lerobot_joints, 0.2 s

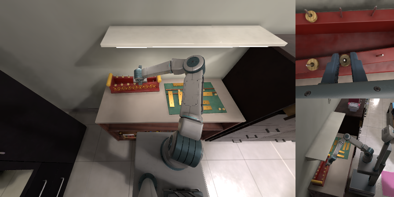R joints 19 69 66 104 73 -59 90, 637 219 109, 51 2 -86, 5 -100 1, 19. Torso joints 536. Base. Camera -5 150 776, 57 0 -82, 1 -100 0
{"j1.pos": 19.0, "j2.pos": 68.7, "j3.pos": 66.0, "j4.pos": 103.5, "j5.pos": 72.6, "j6.pos": -58.7, "j7.pos": 89.9, "grip.pos": 17, "t1.pos": 536.1, "forward.pos": 0.0, "left.pos": 0.0, "turn_left.pos": 0.0}

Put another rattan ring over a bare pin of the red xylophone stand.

{"j1.pos": 19.0, "j2.pos": 68.8, "j3.pos": 65.9, "j4.pos": 103.5, "j5.pos": 72.4, "j6.pos": -58.6, "j7.pos": 89.9, "grip.pos": 28, "t1.pos": 536.0, "forward.pos": 0.0, "left.pos": 0.0, "turn_left.pos": 0.0}
